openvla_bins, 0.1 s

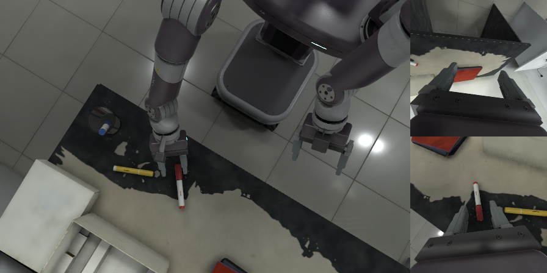R -89 93 917, 7 76 65, -99 11 -1, 50. L 271 59 776, 7 71 71, 87 30 -39, 94. Camera 1004, 0 -9 -100

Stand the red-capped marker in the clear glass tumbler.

129 133 139 128 128 128 136 128 128 128 128 128 128 255
